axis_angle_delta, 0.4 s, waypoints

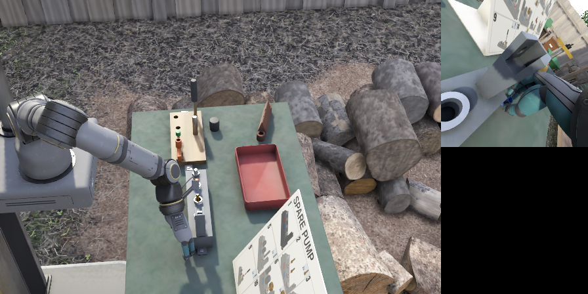R 416 -214 31, 0 1 -100, 27 -96 -1, 18, tips 13 24 104, 20 55 105, 5 54 106. Base. Camera 453 -1074 1194, 5 73 -68, 100 -8 -1

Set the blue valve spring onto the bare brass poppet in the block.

position: 0.0 0.0 -0.7; rotation: -0.37 -0.67 0.64 0.1; gripper: 0.0; thumb: 0.0 0.7 0.0; index: 0.0 -0.9 0.0; middle: 0.0 -1.0 -0.1
base: 0.0 0.0 0.0
